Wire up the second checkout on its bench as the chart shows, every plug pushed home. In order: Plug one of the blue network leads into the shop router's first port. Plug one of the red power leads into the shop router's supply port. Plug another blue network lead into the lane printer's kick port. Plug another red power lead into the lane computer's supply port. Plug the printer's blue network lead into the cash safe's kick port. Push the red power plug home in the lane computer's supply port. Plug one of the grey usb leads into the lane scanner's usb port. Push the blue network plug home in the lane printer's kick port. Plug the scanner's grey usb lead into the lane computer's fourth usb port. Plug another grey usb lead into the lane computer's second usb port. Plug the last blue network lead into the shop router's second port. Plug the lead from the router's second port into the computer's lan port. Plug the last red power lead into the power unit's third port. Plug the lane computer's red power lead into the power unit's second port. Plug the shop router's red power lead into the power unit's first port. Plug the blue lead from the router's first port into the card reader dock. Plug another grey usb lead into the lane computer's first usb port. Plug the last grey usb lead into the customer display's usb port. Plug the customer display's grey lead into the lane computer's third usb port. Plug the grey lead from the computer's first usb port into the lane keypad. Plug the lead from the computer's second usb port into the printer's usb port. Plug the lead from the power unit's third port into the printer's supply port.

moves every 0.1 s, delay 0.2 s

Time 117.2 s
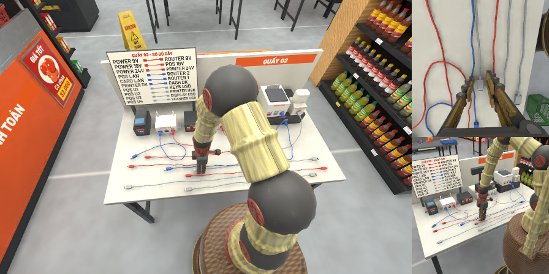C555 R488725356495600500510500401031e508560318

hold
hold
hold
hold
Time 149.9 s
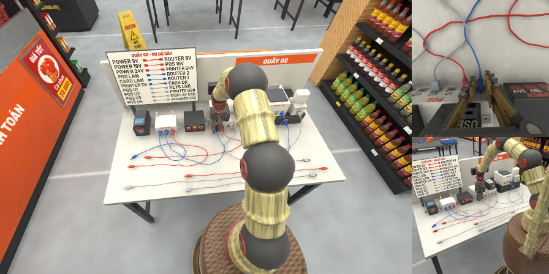C555 R513720418500600500400500490024e522576344

R496478469500493500500
R490481463500485500500
R484487460500478500500
R480495460499474499500
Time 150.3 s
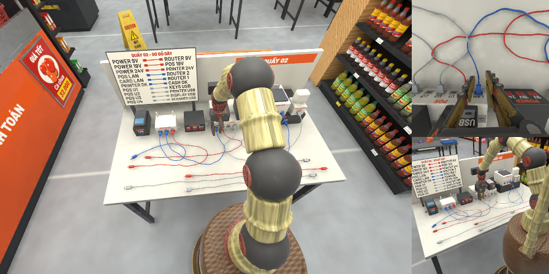C555 R512712409500600501402500483032e522568337

R478499460499473499500
R477500460499473500500
R477499460499473500500
R477499460499473500500
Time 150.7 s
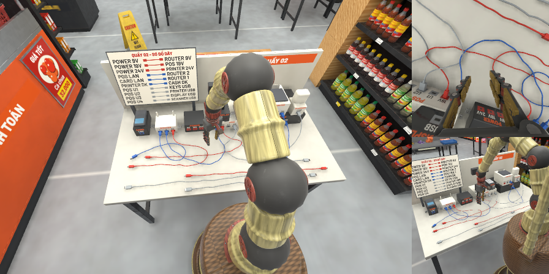C555 R503711392500600501415501447050e518560328

R478500459499473500500
R478500460500473501500
R478500460499474501500
R477500461499474500500
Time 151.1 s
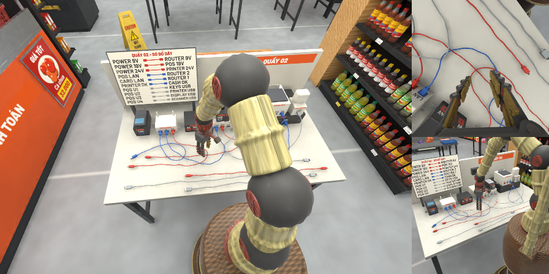C555 R493711375501600501444501417050e513556320

R477500461499474500500
R479501462499475501500
R481501465499476501500
R485503471500480501500
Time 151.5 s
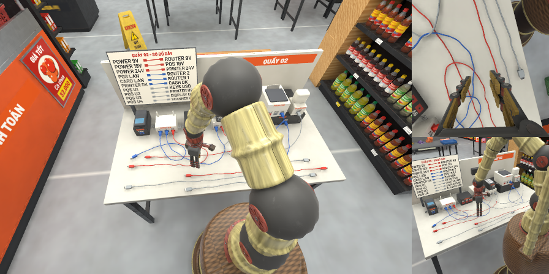C555 R483712358501600500480501402050e508552312

R488506478500485501500
R493509485499491501500
R496509492
R499505497
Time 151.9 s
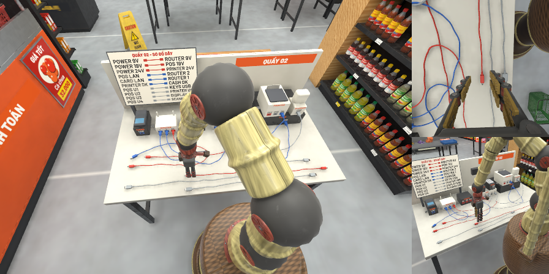C555 R476714347500600501507501400050e503552307

hold
hold
hold
hold
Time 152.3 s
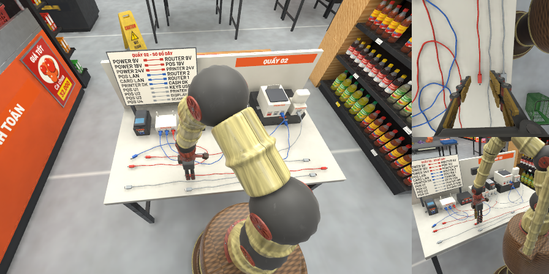C555 R475717346500600500508500400050e501553307

R502499500
hold
hold
hold
hold
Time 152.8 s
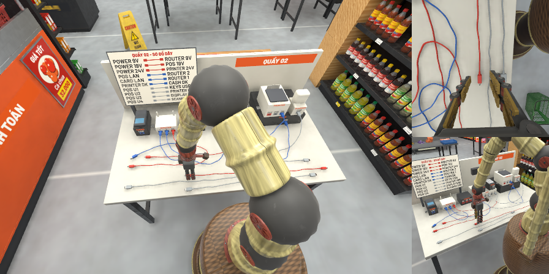C555 R476717346500600500508500400050e502553307

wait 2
R501504500500501500476
R501509501500502500500
R501514500500502500500
R500516500500502500500
R501513500
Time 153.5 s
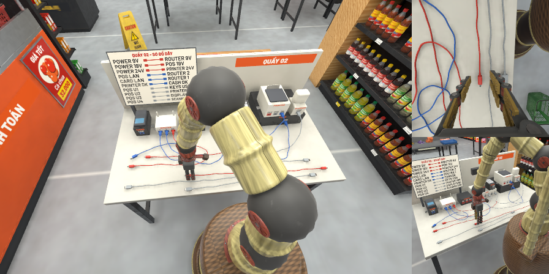C555 R475720347500600500506500400050e500555309

R501508500
R501503499
hold
hold
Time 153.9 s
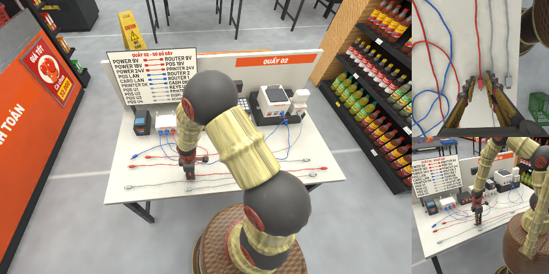C555 R475725346500600500505500400026e498559312

R501499500500500500474
R501499500
hold
hold
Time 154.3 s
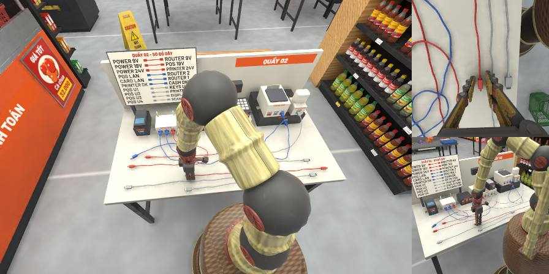C555 R475726347500600500505500400026e498560313

hold
hold
hold
hold
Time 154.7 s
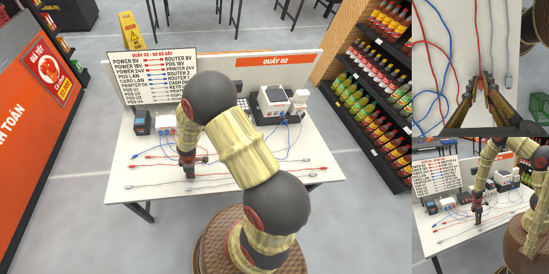C555 R475726346500600500505500400013e498560313

hold
hold
R502491499
R502482500501501500500
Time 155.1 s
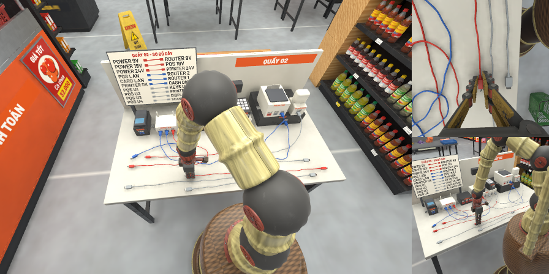C555 R475726346500600500505500400012e498560313

R502473502501506500500
R502470506500512500500
R506476518499519500500
R509486531499524500500
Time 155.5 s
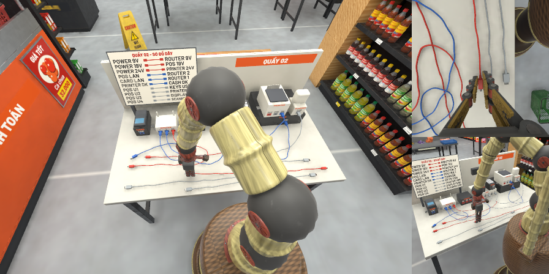C555 R476718347500600501499501400012e501555309

R511493538500527500500
R512497539500527500500
R511497538501527500500
R512497537501527500500
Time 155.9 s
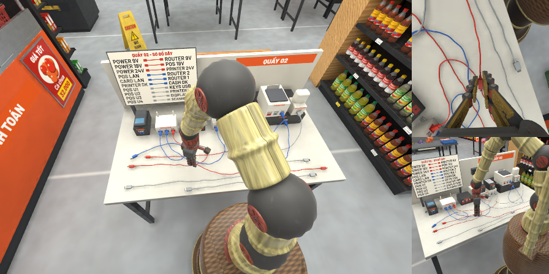C555 R479713360500600500463500407012e505553311

R512497537501527500500
R511496538501528500500
R511497538501528500500
R512498538501527500500
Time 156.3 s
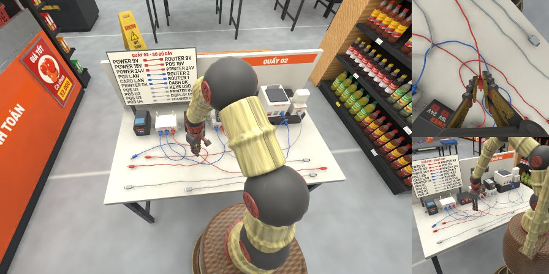C555 R484712377500600500429500429012e508557319

R512498538500527500500
R511498537500527500500
R509502534501525500500
R507506530501521500500
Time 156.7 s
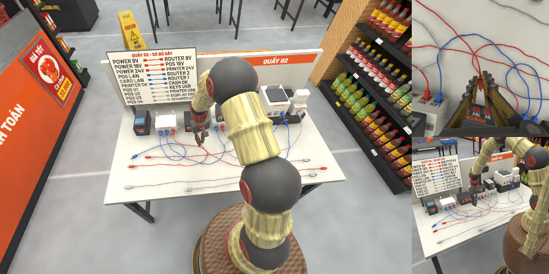C555 R488712393500600499407499464012e510562327

R504510525501513500500
R502511521501506500500
R501510514
R500507509
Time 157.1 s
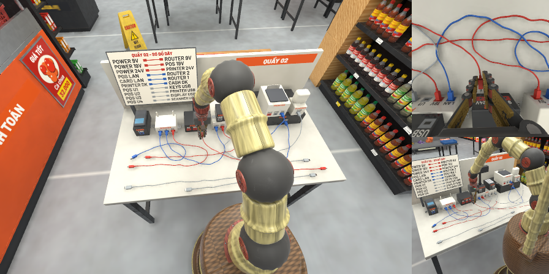C555 R491715406500600499401500489012e511568335

R500503504501500500500
hold
hold
hold
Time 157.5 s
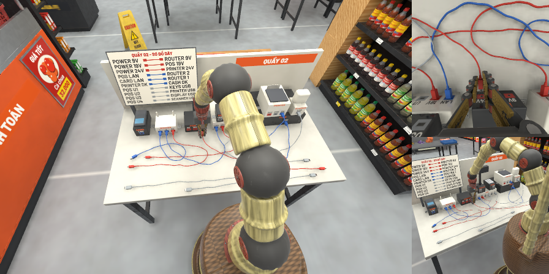C555 R491719409500600500400500490012e511573339

hold
hold
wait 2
R500500505
R498502511
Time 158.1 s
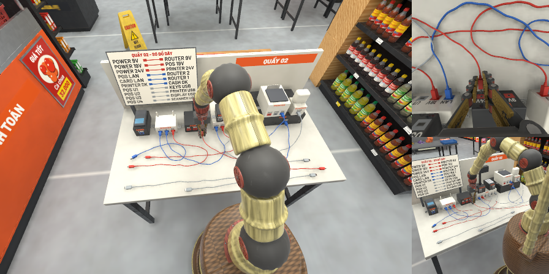C555 R491719409500600500400500490012e511573339

R498502511
R500500507
R501498505
R500497505
